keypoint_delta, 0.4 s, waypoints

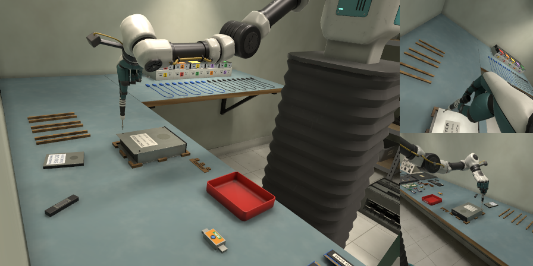R -206 254 833, -6 100 6, -35 -7 93, 3, tips 18 34 124, 16 61 126, 6 43 66, -9 41 59, -20 38 54. Base. Camera 1226, 4 40 92, 100 -9 0

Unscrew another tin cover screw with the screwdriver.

R501500500499499505502500497t501513496i502487496m500500500r500500500l500501500 B500500500
